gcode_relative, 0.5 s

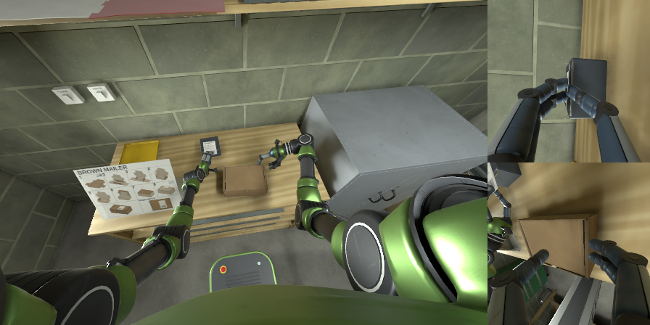R 575 -200 149, 4 50 -87, -8 -86 -50, 60, tips 0 -39 145, 12 38 146, -12 38 146. L 735 98 83, 93 -35 -11, -10 4 -99, 0, tips 0 4 145, 12 -7 146, -12 -7 146. Base. Head -9 57. Camera 105 -11 925, 54 -8 -84, -15 -99 0

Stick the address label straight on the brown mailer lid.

T1 G91 G1 X0.0 Y0.0 Z0.0 A0.0 B0.0 C0.0 S60.7
T2 G91 G1 X-29.6 Y-1.6 Z19.5
